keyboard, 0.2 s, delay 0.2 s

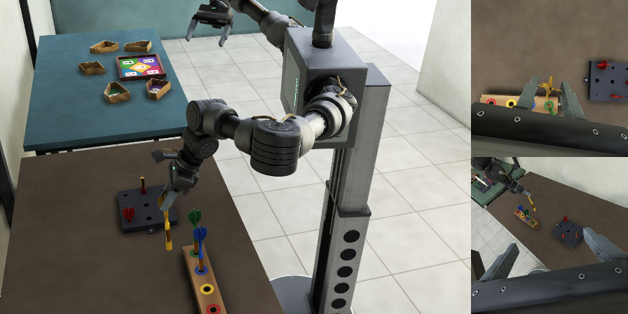R -89 542 1552, -32 61 -73, -91 1 41, 110. L -173 808 1037, -47 88 -7, -13 0 99, 36. Base. Camera 1077, 1 54 84, 100 -2 0

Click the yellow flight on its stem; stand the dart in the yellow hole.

L> d38 f7 s25 q3 x36
